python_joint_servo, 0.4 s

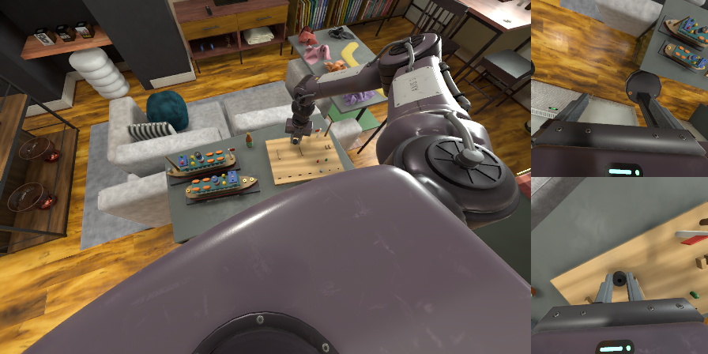R joints 81 55 -122 73 -50 6 -26, 474 -426 49, -1 0 -100, -67 -74 1, 23. L joints 12 139 3 118 -78 50 120, 348 382 500, 0 0 -100, 0 -100 0, 110. Torso joints 870. Base. Head -31 65. Camera 107 -33 741, 36 -22 -90, -52 -85 0
right.servo_j([1.413, 0.962, -2.136, 1.273, -0.881, 0.098, -0.463])
right.gripper.move(0.023)
left.servo_j([0.203, 2.434, 0.056, 2.055, -1.354, 0.878, 2.089])
left.gripper.move(0.110)
torso.move(0.870)
base.move(0.000, 0.000, 0.000)
head.move(-0.548, 1.127)

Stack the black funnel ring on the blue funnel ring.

right.servo_j([1.469, 0.959, -2.071, 1.484, -0.989, -0.013, -0.299])
right.gripper.move(0.018)
left.servo_j([0.203, 2.434, 0.056, 2.054, -1.354, 0.878, 2.088])
